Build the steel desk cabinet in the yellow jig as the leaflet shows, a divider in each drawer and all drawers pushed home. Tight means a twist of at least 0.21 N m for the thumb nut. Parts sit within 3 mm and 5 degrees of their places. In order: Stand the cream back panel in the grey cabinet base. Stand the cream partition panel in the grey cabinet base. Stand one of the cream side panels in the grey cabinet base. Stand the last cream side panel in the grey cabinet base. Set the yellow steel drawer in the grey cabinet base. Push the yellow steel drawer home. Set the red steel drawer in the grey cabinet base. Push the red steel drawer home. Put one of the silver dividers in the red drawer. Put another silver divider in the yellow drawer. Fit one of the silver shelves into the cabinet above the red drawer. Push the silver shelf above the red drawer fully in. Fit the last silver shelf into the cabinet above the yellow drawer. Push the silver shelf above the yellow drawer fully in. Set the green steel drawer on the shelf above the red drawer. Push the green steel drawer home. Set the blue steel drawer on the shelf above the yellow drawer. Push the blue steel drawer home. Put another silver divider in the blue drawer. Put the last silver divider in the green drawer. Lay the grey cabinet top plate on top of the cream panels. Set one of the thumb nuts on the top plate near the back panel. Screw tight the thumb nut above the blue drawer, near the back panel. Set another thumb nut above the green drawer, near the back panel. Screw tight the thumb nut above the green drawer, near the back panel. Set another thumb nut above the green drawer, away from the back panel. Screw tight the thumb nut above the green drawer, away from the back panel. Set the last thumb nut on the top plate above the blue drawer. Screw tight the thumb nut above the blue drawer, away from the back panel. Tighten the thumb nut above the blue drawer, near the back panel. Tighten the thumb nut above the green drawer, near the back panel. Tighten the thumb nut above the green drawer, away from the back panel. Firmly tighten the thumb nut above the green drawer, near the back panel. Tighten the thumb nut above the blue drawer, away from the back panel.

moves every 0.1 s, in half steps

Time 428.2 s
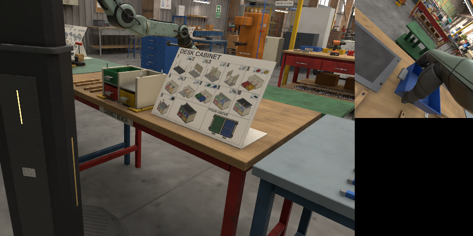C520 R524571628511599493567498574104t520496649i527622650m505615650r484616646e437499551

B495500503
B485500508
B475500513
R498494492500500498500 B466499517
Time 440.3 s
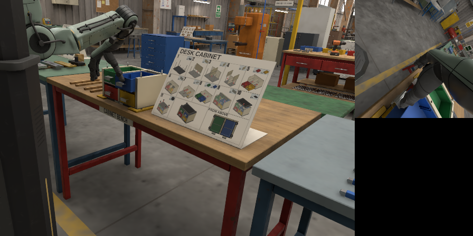C520 R428561526514598515406508533115t520487647i528624650m505626650r484626646e393521450

R526500530t499500500
R521500522
R511500512t498500500
hold
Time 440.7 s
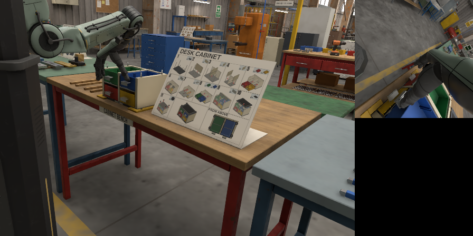C520 R432561530514598515406508533115t520487648i528624650m505626650r484626646e398520454

hold
R496486489502506500500
R498472478504516499500
R523472481506530499500
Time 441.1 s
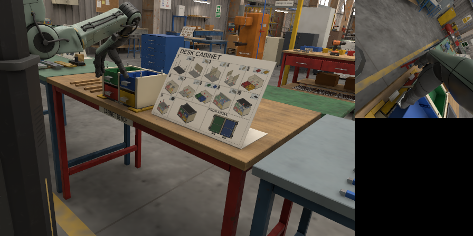C520 R432557527516597516409508541115t519487647i528624650m505626650r484626646e395521452

R552476494506542501500t501500500
R569474501506548501500
R580474503504548499500
R584476502504548499500
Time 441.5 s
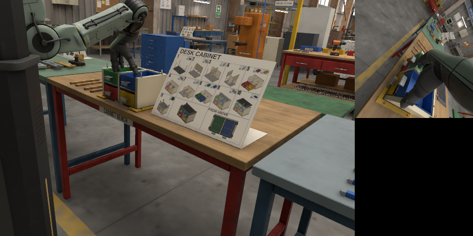C520 R448551527521597513430505571115t519487647i528624650m505626650r484626646e397521450

R584476500504550499500
R581480498504548499500
R573484500502542498500
R545492499502526498500
